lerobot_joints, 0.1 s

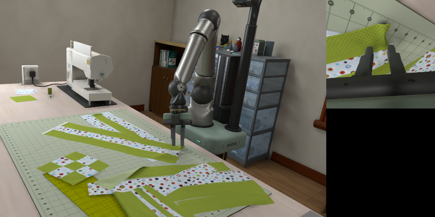R joints -41 12 -16 135 48 24 -51, 379 231 32, 14 35 -93, -58 79 21, 25. Torso joints 485. Camera 1086 1019 497, -59 -75 -29, -80 59 10
{"j1.pos": -41.3, "j2.pos": 12.1, "j3.pos": -15.7, "j4.pos": 135.0, "j5.pos": 48.5, "j6.pos": 23.7, "j7.pos": -51.2, "grip.pos": 23, "t1.pos": 484.6}

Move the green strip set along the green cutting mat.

{"j1.pos": -40.4, "j2.pos": 9.4, "j3.pos": -18.8, "j4.pos": 133.5, "j5.pos": 42.3, "j6.pos": 27.0, "j7.pos": -48.5, "grip.pos": 23, "t1.pos": 484.6}
